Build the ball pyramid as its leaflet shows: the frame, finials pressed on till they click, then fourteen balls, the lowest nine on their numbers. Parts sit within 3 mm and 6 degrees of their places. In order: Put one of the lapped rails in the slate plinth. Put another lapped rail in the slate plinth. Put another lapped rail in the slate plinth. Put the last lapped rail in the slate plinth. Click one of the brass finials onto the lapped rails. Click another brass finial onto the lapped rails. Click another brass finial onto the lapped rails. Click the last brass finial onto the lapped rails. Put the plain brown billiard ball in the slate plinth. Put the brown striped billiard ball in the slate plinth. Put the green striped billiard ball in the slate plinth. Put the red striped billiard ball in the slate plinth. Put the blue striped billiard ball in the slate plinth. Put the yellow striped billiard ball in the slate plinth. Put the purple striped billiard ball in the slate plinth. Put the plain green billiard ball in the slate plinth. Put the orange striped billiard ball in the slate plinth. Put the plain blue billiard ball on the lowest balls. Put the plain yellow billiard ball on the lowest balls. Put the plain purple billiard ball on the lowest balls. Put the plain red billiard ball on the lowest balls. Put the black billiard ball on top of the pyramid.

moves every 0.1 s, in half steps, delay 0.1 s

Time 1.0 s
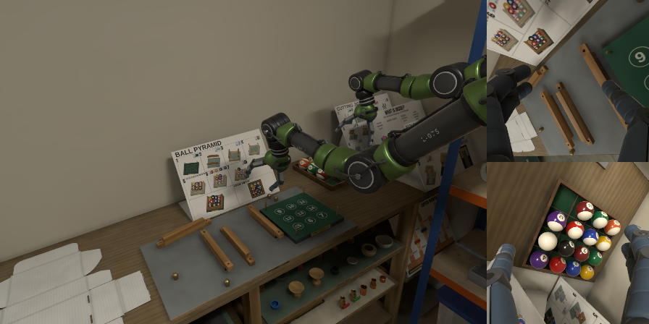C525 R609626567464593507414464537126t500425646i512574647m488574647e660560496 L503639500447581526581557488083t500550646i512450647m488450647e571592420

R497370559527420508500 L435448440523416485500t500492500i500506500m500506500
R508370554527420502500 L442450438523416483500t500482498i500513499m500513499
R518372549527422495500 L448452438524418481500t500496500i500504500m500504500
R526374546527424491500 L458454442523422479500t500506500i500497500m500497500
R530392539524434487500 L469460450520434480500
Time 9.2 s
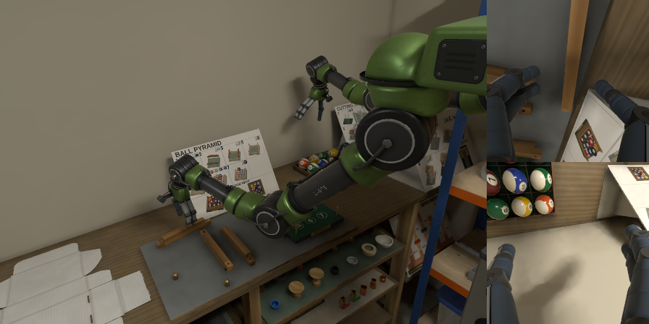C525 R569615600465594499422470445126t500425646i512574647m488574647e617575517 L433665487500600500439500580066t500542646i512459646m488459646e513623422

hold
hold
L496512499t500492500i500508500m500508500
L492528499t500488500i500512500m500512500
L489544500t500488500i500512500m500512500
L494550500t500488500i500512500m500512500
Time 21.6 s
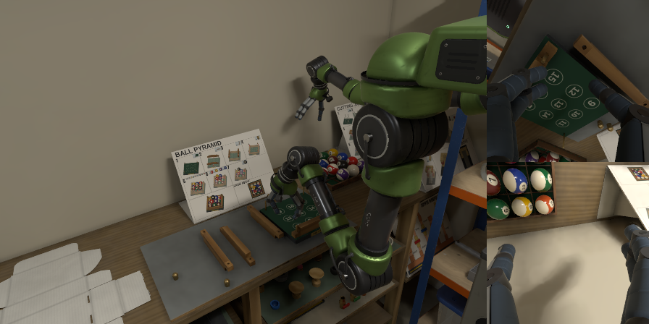C525 R569615600465594499422470445126t500425646i512574647m488574647e617575517 L521658474507599510407503537050t500534645i512467647m488467647e561648394

L367500468514418503500
L366500470513418505500
L370504471512420507500
L384522472510428508500
L406542478508440507500
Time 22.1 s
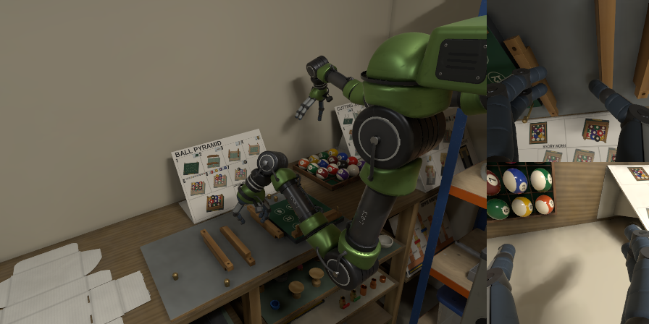C525 R569615600465594499422470445126t500425646i512574647m488574647e617575517 L492658468496598521403502476050t500534645i512467647m488467647e554647399

L442556485504462506500
L475558493
L495540496
L501520498
hold
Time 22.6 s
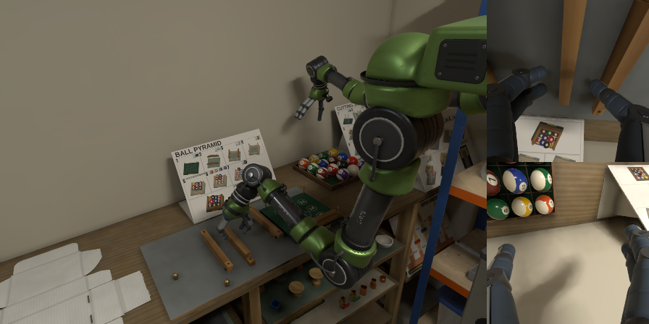C525 R569615600465594499422470445126t500425646i512574647m488574647e617575517 L479669465487597522413500450050t500534645i512467647m488467647e552647399

hold
hold
L503514499t500496500i500504500m500504500
L503528497t500488500i500512500m500512500
L505538498t500488500i500512500m500512500
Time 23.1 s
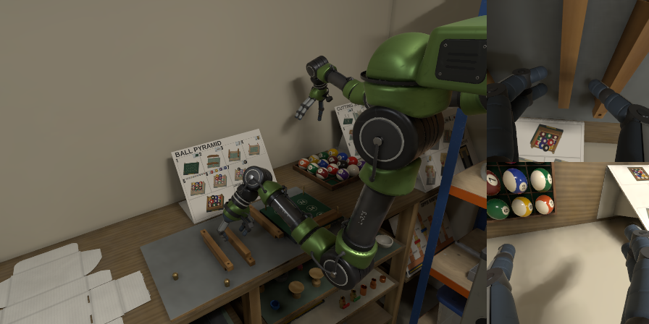C525 R569615600465594499422470445126t500425646i512574647m488574647e617575517 L479671465487597522413500450047t500533645i512469647m488469647e553647398

L503536497t500488500i500513500m500512500
L503526499t500494500i500505500m500505500
Lt500493498i500506498m500506498
Lt500497500i500504500m500504500
Lt500499500i500502500m500501500
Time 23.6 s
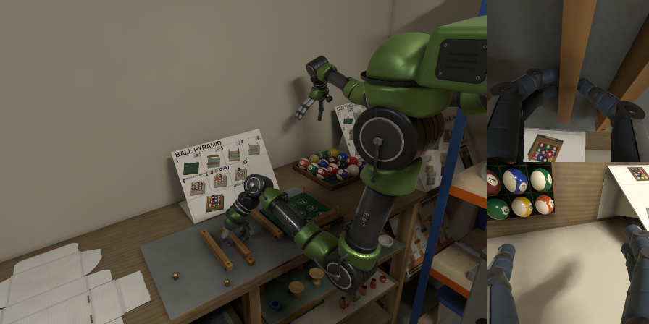C525 R569615600465594499422470445126t500425646i512574647m488574647e617575517 L479677465487597522413500450019t500518645i512482646m488482646e554647397

Lt500490497i500508498m500508498
Lt500480491i500515494m500515494
Lt500477488i500518492m500518492
L501492498t500480490i500517493m500516493
L501470498t500481491i500518493m500518493
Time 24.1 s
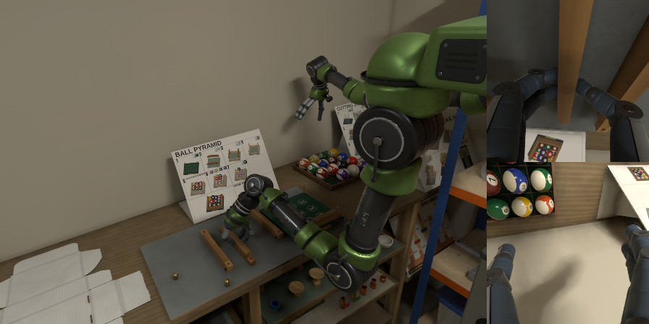C525 R569615600465594499422470445126t500425646i512574647m488574647e617575517 L479677465487597522413500450014t500515644i512484646m488484646e554647397

L503440499t500482492
L507408505500506500500
L518392515500514500500
R503498497 L540410542501534498500
L562442568501556498500
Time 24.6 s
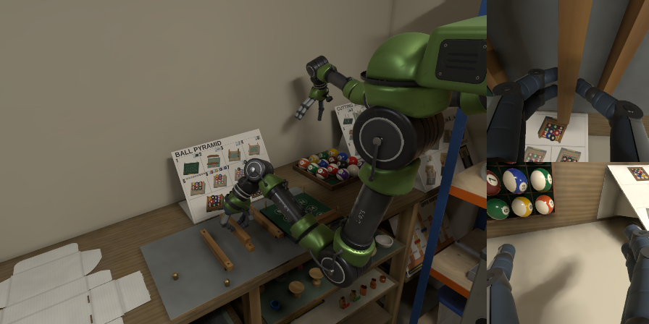C525 R569615600465594499422470445126t500425646i512574647m488574647e617575517 L481661467488597523411500455014t500515644i512484646m488484646e552646400

L578472589501572498500
L584488595501578498500
L587496598501578496500
L587498598501578496500
L587498600501580496500
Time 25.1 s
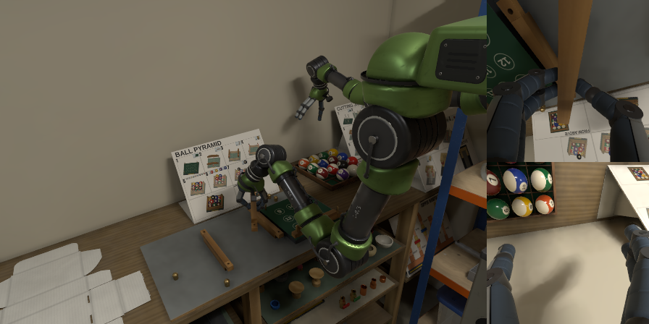C525 R569615600465594499422470445126t500425646i512574647m488574647e617575517 L498656487503597525400502508014t500515644i512484646m488484646e552645406

L587498600501580498500
L587498600501580498500
L588500601500580496500
L588500601500578496500
L584500595500576496500
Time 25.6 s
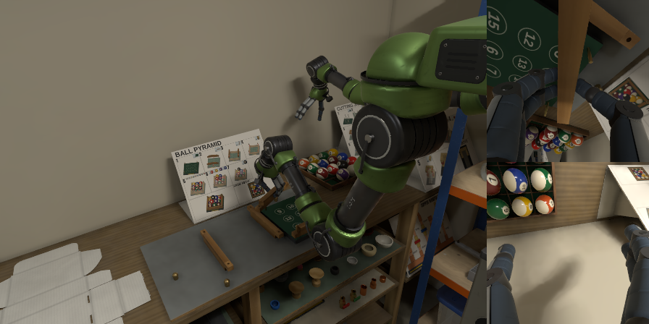C525 R569615600465594499422470445126t500425646i512574647m488574647e617575517 L515656507517597518420503559014t500515644i512484646m488484646e551642416

L567510574501560498500
L544518548503540499500
L521516523t500483493
L508508507
L503502499501502498500
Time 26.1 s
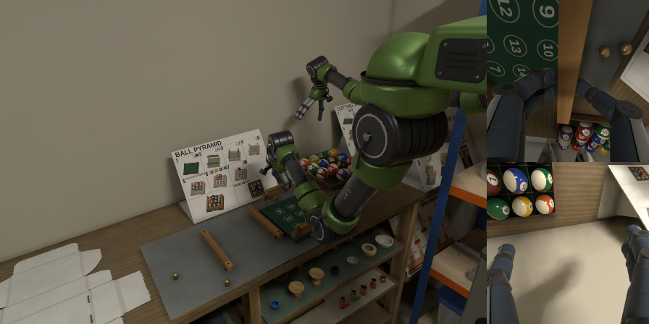C525 R569615601465594499422470445126t500425646i512574647m488574647e617575517 L529659523524597509450505587014t500515644i512484646m488484646e550637426

hold
hold
hold
L501502498t500483493i500516493m500516493
L501506498500502500500
L501508498t500484493
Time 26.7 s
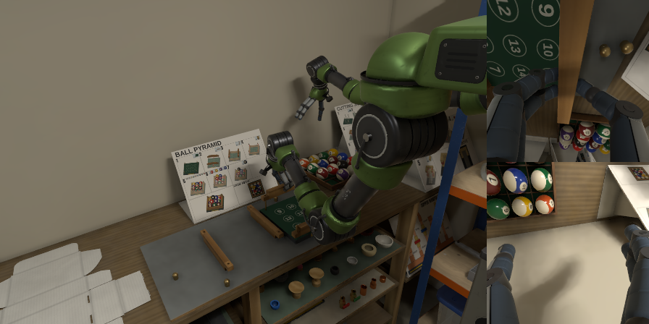C525 R569615601465594499422470445126t500425646i512574647m488574647e617575517 L529659523525596509451505587014t500515644i512484646m488484646e550637426

L501508498
L501508498
L501506496
L501506496
L500504496
